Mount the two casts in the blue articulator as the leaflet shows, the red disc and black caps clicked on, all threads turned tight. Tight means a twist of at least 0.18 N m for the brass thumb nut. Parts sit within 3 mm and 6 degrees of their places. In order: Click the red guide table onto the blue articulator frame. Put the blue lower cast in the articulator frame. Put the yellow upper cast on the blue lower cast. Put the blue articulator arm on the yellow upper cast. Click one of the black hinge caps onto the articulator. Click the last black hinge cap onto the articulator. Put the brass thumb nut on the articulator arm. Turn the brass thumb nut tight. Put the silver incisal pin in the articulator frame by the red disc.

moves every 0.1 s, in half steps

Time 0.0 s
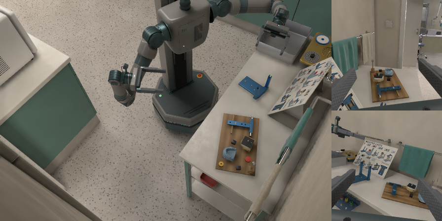C558 R477816495599508491491497400128e406891525 L620810535459507409410484540128e661847669

R498498501 L498498501
B500498500
B501493500
B502486500
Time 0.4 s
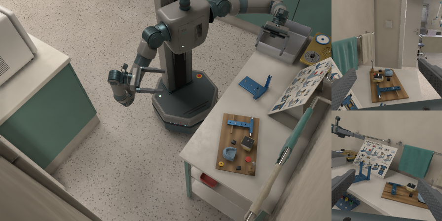C558 R476815494599508491491497400128e405891524 L619810535459507409410484540128e660847668

B503478500
B504471500
B505465501
B506459501
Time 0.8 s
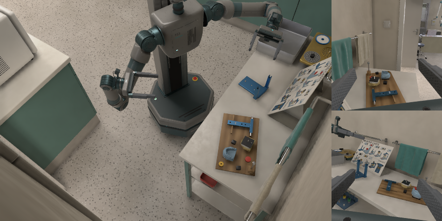C558 R465815486599508491491497400128e396891517 L608810526459507409410484540128e651847661

B506453501
B507448500
B508443500
B508439501
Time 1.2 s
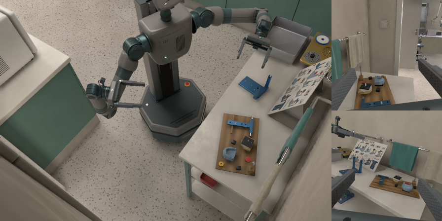C558 R446815472599508491491497400128e378891503 L590810512459507409410484540128e633847648

B509436501
B509433501
B509431501
B510430501
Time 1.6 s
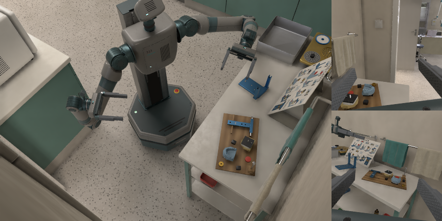C558 R422815454599508491492497400128e355891485 L566810495459507409409484539128e609847631

B510429500
B510429500
B509430501
B509431501
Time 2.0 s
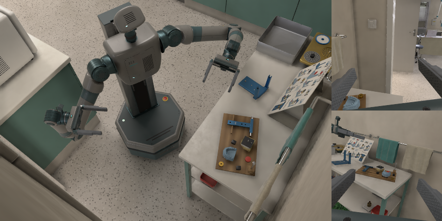C558 R398816434599508492492497400128e330891466 L541810476459507409409484539128e584847612

B509434501
B509437501
B508441501
B508445500
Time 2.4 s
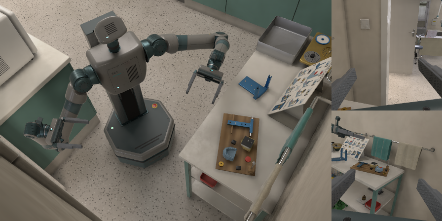C558 R376816418599508492492497400128e308891448 L519810459460507409409484539128e561847595

R501498504 B507450500
B506456501
B505462501
B504468500
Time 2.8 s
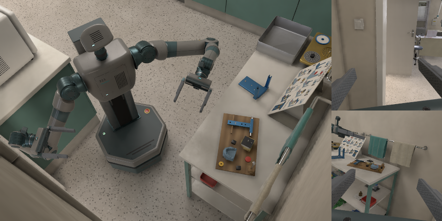C558 R361816406599508492492497400128e292891436 L505810448460507409409484539128e546847583

B503474500
B503481500
B502488500
L503500505
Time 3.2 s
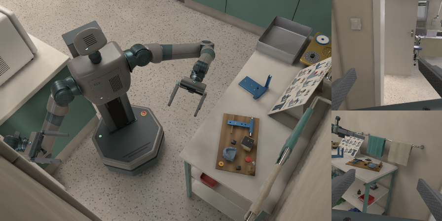C558 R355816401599508492492497400128e285891431 L499810443460507409409484539128e539847578

hold
hold
hold
hold
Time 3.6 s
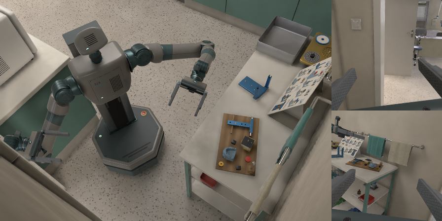C558 R356816402599508492492497400128e285891431 L499810444460507409409484539128e538847578

hold
hold
hold
L507484500502500499500
L520470493503498498500
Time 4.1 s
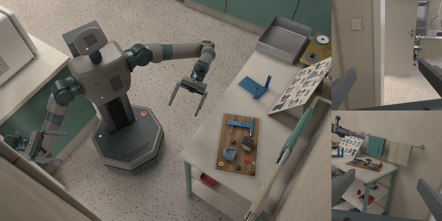C558 R356816402599508492492497400128e285891431 L500809444460508409409484539128e539847578

L548458481507496495500
L577460467510496493500
L610470454515492490500
L633488445519490489485
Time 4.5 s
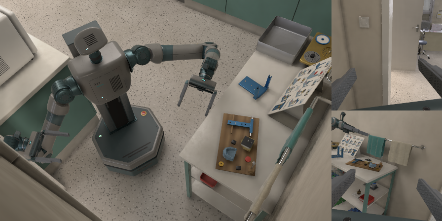C558 R356816402599508492492497400128e285891431 L514803437463515408407485535127e542842570

L643512442524488485500
L646536443527486483461
L641564444532484482500
L637584447533482481485
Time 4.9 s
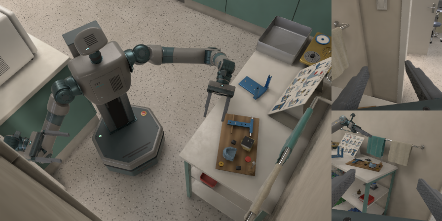C558 R356816402599508492492497400128e285891431 L539810428472533410404489526068e545839556

L630602452534482483500
L624612456536482482500
L616622459537482483500
L610628461536482485500
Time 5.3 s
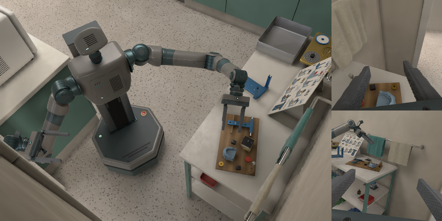C558 R356816402599508492492497400128e285891431 L560829420484553417401493515068e546837545

L607632464535482487500
L601634465534484488500
L593636468529486489500
L584632473525488490500
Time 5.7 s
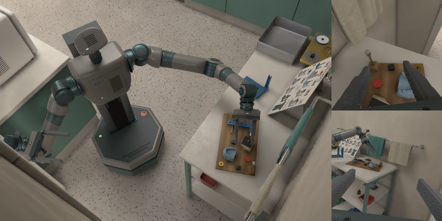C558 R356816402599508492492497400128e285891431 L577852414493569428400497507068e545838533

L565618481521490492500
L547600486515492494500
L527576493509494496500
L514554500505496497500
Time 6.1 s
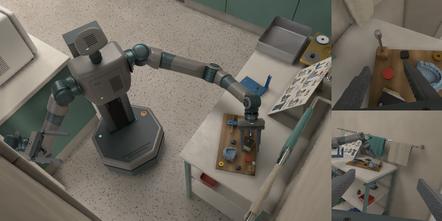C558 R356816402599508492492497400128e285891431 L585868411498575434400499503068e544841526

L506530501503496498500
hold
hold
hold
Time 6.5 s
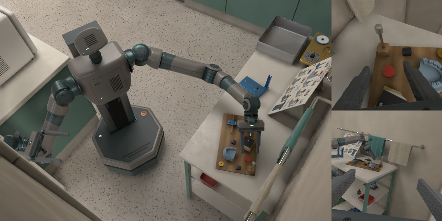C558 R356816402599508492492497400128e285891431 L586871411499576434400500501068e543842525

hold
hold
hold
L498496504
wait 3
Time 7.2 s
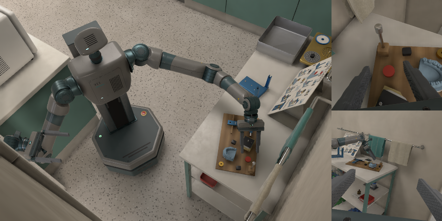C558 R356816402599508492492497400128e285891431 L586871411499576434400500501068e543842526

L498516494500502500479
L495536486
L495554479
L497558478
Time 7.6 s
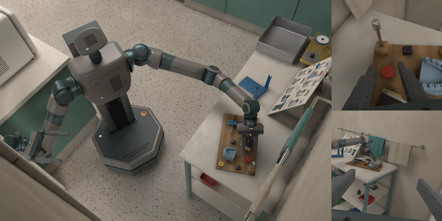C558 R356816402599508492492497400128e285891431 L585877409498576435400500502047e542844524

L498554480
L497544482
L499528491
hold
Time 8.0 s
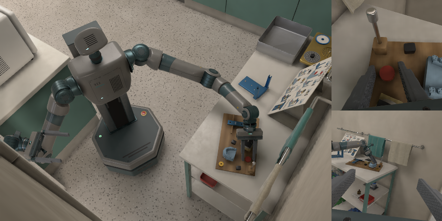C558 R356816402599508492492497400128e285891431 L585885406498576435400500502047e541847521

L500502500
hold
hold
hold
L498496501500500500460
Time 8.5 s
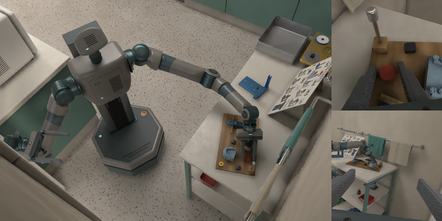C558 R356816402599508492492497400128e285891431 L585885406499576435400500502047e541847521

L498496501500500500460
L498498501500500500460
L498498501500500500490
L500488503500500500490
L500470503500498500490
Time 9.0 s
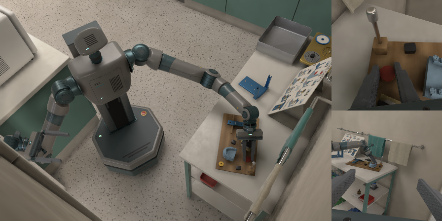C558 R356816402599508492492497400128e285891431 L585885406498576435400500502031e541847520

L499442508500494500500
L498414518500490500500
L499390537500486500500
L500374559502480499500e520460549
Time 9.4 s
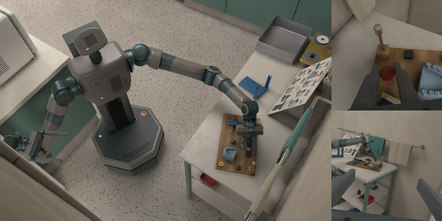C558 R356816402599508492492497400128e285891431 L585872408502576435400500497031e543842524

L497372583503474500500
L495378604506468501500
L493394625507464503500
L491412639510462503500
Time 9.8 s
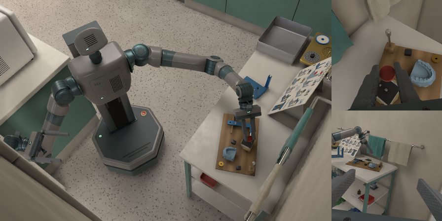C558 R356816402599508492492497400128e285891431 L585852424514577438402500479031e547835538

L490430652511460505500
L488444659511458505500
L488458663509456506500
L489468667509454506500
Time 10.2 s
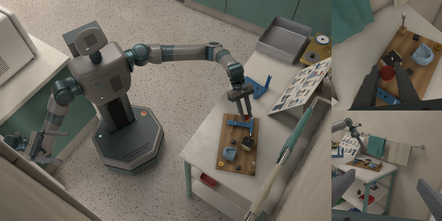C558 R356816402599508492492497400128e285891431 L583841450527580447411500455031e547828559

L490476669506452505500
L494482671505452504500
L497492672501452502500
L501498671499452498500
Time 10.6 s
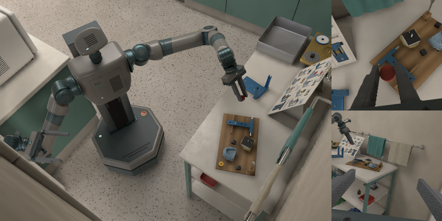C558 R356816402599508492492497400128e285891431 L582838479539582458427500432031e542818584

L506506670497452495500
L511516667495454493500
L521530661494456492500e399404628
L532544656494458492500
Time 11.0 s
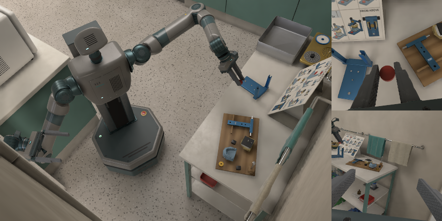C558 R356815402599508492492497400128e285891431 L584841508553579469449500414031e525799610

L547560646495460493500
L559578632497464495500
L567594612499468496500
L569606591499472496500
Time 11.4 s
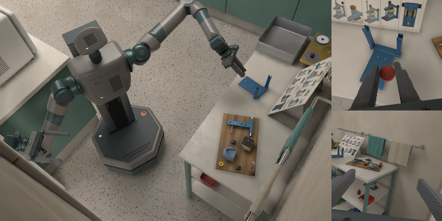C558 R356816402599508492492497400128e285891431 L593853531561576479469499405031e514792620

L562606566500476497500
L545598542500482497500
L526580523502488499500
L511558509
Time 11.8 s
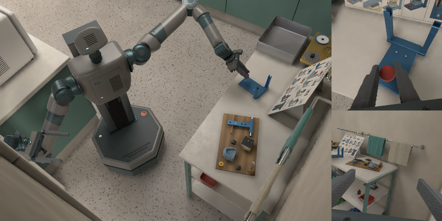C558 R356816402599508492492497400128e285891431 L602871540564576487480500402031e517795619

L502536503
hold
hold
L498500501
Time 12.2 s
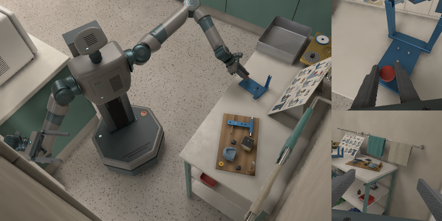C558 R356816402599508492492497400128e285891431 L603875540564576488481500402031e518796618

hold
hold
L498508501
L500518503
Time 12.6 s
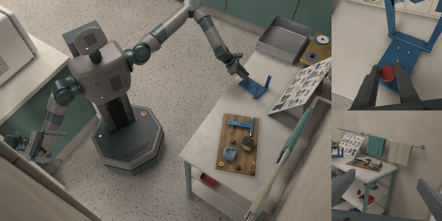C558 R356816402599508492492497400128e285891431 L603877540564576488481500402031e519796617

L500524503
L498522501
L498520501
L498518501
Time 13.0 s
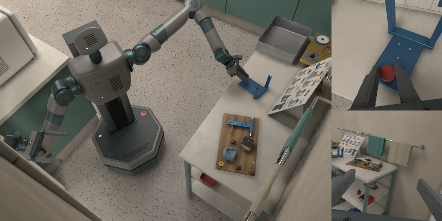C558 R356816402599508492492497400128e285891431 L603881541564576488481500402031e519797617

L498516501
L498514501
L498516501
L497518500
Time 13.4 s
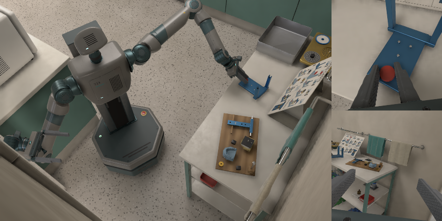C558 R356816402599508492492497400128e285891431 L603884541564576488481500402031e520798616

L500524500
L498530501
L498532501
L500528500
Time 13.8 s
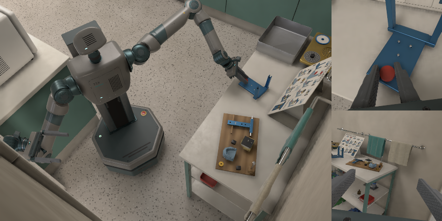C558 R355816402599508492492497400128e285891431 L603884541566574487481500402031e521799616

L500514500
L500498500
L500492500
hold
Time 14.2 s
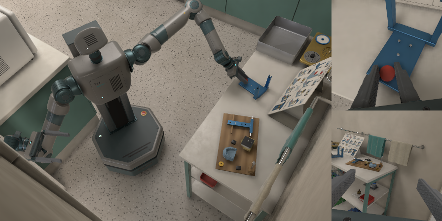C558 R356816402599508492492497400128e285891431 L603884541564576488481500402031e520798616

L500490500
hold
hold
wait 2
L497500500
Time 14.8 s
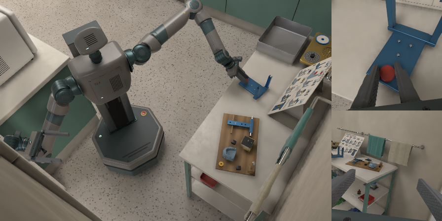C558 R356815402599508492492497400128e285891431 L603884541564576488481501402031e520798616

L497504500499500498517
hold
hold
hold
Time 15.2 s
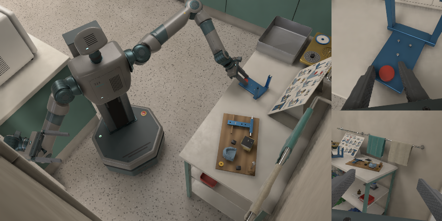C558 R356816402599508492492497400128e285891431 L603884540564576488481500402048e521798616

hold
hold
L498480501
L499462498
L497440485500502500500
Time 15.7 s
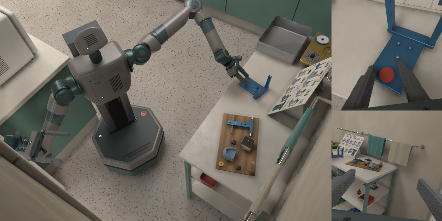C558 R356816402599508492492497400128e285891431 L603881540564576488481500402048e520798616

L491432467
L487426433498504501500
L482428402498504501504
L477436374500506500500
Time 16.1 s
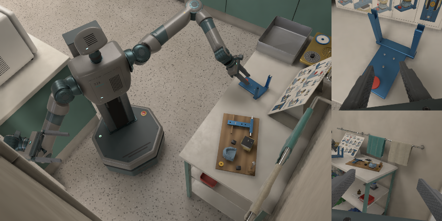C558 R356816402599508492492497400128e285891431 L601869528564576486479500402052e522798614

L474444356501506502540
L473454348501508502500
L472462343501508502530
L471470342500508500500
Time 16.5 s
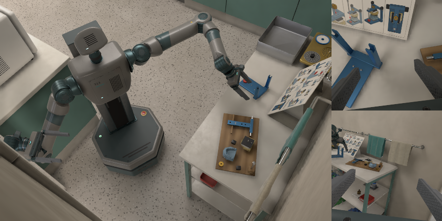C558 R356816402599508492492497400128e285891431 L597861502562577484475500403112e535810598

L471474339500508500500
L470480337498508501500e553572347
L467484337498510501500
L466490338500510500500
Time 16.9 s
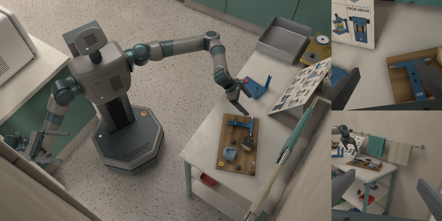C558 R356816402599508492492497400128e285891431 L592858473560578481470500405112e545824573

L460496340500510500500
L447506346501510502500
L432514352500508500500
L415520364500508500500e493526365
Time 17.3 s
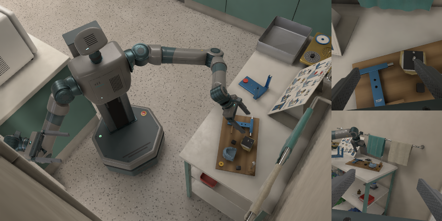C558 R356816402599508492492497400128e285891431 L583860447558578478465500406112e547831546

L401522371500508500500
L395522383500508500500
L394526392
L407530411500504500500
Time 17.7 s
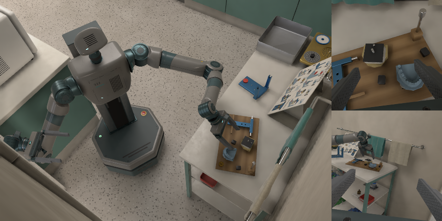C558 R356816402599508492492497400128e285891431 L566865426557579476461500408112e545835524

L424530431498504501500
L449530455
L470528475
L485520489
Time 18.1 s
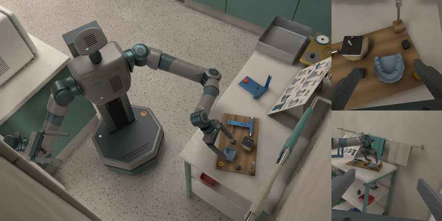C558 R356816402599508492492497400128e285891431 L557870418557579475460500408112e541839514

hold
hold
hold
hold
L509516499500500500474
